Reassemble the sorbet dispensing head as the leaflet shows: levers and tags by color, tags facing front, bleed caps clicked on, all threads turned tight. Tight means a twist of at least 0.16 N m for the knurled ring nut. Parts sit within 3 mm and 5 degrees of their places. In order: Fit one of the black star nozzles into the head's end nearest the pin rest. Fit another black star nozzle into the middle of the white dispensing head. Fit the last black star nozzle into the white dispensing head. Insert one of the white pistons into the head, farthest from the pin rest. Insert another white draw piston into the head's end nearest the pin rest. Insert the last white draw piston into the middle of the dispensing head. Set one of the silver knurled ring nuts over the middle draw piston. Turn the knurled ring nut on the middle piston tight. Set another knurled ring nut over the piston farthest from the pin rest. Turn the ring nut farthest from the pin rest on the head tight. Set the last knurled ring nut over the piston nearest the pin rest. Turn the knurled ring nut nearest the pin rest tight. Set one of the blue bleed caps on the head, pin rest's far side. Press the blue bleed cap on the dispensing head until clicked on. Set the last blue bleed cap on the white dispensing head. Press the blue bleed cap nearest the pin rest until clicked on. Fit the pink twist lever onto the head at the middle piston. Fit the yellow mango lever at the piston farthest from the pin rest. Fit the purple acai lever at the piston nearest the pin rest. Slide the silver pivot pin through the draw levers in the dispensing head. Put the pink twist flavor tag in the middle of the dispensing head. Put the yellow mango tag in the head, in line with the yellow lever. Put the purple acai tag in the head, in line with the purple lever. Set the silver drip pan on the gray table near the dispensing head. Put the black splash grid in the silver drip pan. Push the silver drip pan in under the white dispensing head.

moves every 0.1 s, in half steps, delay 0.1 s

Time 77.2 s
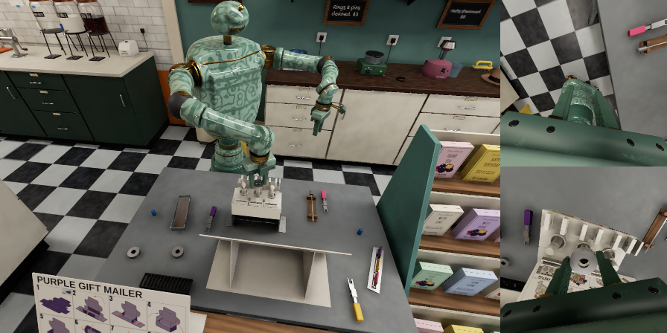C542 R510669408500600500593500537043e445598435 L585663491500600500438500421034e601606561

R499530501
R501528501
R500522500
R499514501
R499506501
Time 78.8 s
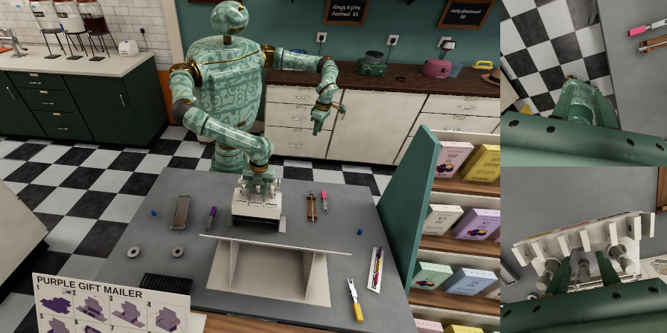C542 R510679408500600500597500475043e446605435 L585663491500600500438500421034e601606561

R499502501500558500500
R499504501500522500510
R499504501500504500505
hold
hold
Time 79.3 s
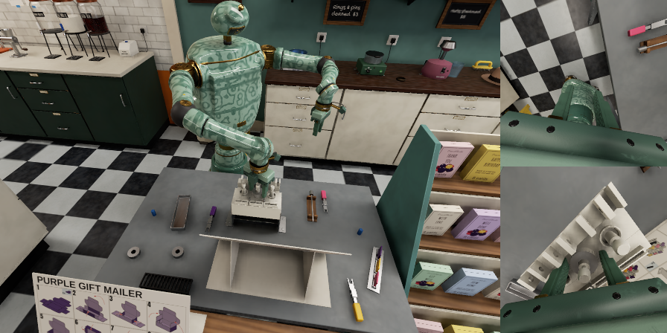C542 R510680408500600500578500437053e446606435 L585663491500600500438500421034e601606561

R500494500
R499480499
R497468500
R499476501
hold
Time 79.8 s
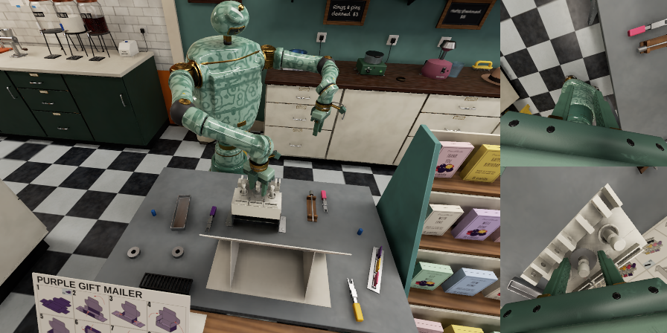C542 R510676408500600500578500437048e445604435 L585663491500600500438500421034e601606561

hold
R500500500500500500474
hold
R499498501
hold
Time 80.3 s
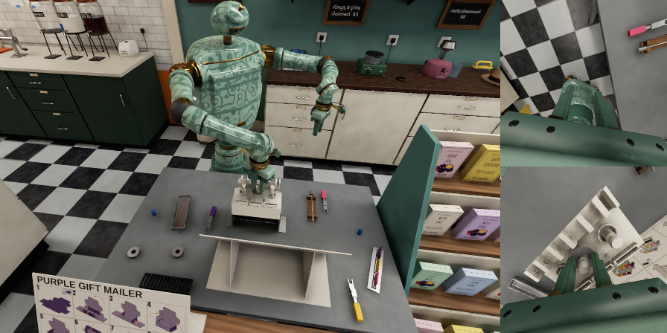C542 R510675408500600500578500437022e445604435 L585663491500600500438500421034e601606561

R499500501
R499508501
R500516500500508500500
R500512500500544500500
R500508500500580500500
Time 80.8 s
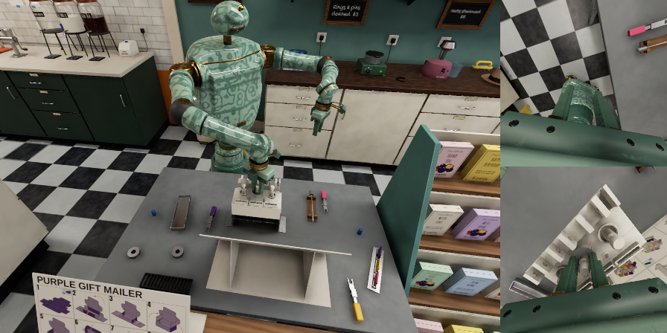C542 R510676408500600500574500432021e445605435 L585662491500600500438500421034e601606561

R500508500500600500500
R500508500500604500500
R499508501500604500500
R499508501500606500500
R499508501500606500500
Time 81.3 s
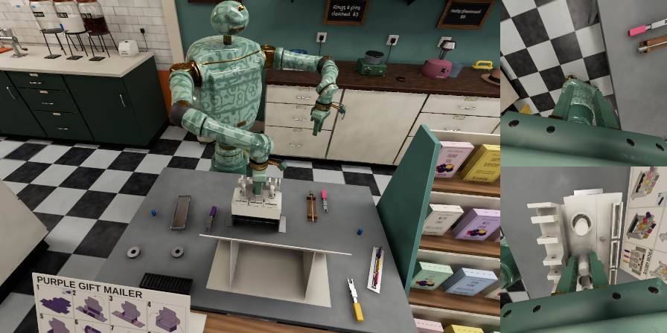C542 R510676408500600499492499400021e445607435 L585663491500600500438500421034e601606561

R499508501500604500500
R499508501500604500500
R499508501501606501500
R499508501501606501500
R499508501500604500500e496524501
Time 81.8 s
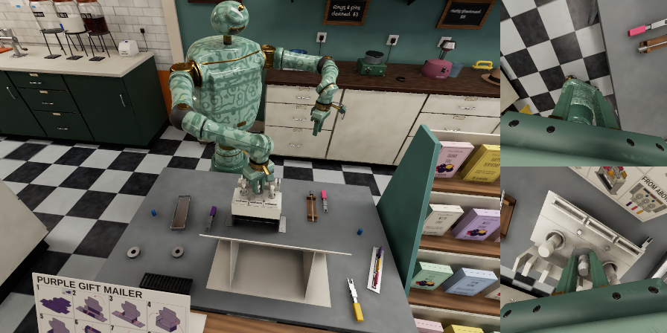C542 R510676408500600500414500449021e444609435 L585663491500600500438500421034e601606561

R499508501500604500500
R499506501500604500500
R500506503500604500500
R500506503501604499500
R500506503503606500500
